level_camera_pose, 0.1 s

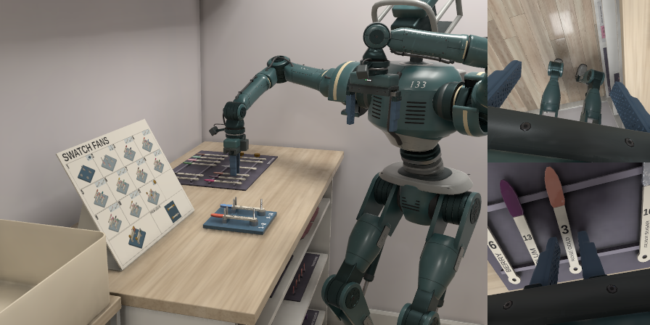R -29 571 1968, 0 100 0, 29 0 96, 24. L 312 292 1433, 0 100 0, -72 0 70, 110. Base. Camera 1399, 0 26 96, 100 0 0
R493643742500600500529500596024 L578573608500600500428500570110 B500500500

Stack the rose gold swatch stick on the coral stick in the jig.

hold
